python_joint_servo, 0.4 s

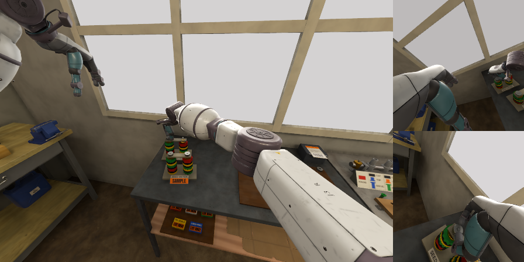R joints 97 -6 -85 42 69 -51 19, 913 261 151, 0 0 -100, 84 55 0, 11, tips 24 36 133, 26 78 136, 9 55 79. L joints 93 63 -36 102 66 -104 34, 669 461 530, 0 0 -100, -99 -17 0, 119, tips 22 14 152, 30 -130 154, 6 -130 154. Torso joints 524. Base. Camera 172 9 662, 85 9 -52, 10 -99 0
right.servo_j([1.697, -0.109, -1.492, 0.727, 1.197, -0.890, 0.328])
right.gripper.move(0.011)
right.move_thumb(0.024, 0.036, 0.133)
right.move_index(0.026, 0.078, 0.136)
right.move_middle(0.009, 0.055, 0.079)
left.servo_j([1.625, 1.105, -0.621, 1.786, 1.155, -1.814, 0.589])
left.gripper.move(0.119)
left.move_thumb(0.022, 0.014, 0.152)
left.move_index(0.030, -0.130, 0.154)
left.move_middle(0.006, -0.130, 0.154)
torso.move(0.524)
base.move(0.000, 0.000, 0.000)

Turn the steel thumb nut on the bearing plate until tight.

right.servo_j([1.696, -0.108, -1.493, 0.729, 1.197, -0.891, 0.327])
right.gripper.move(0.014)
right.move_thumb(0.016, 0.034, 0.133)
right.move_index(0.035, 0.081, 0.135)
right.move_middle(0.009, 0.055, 0.084)
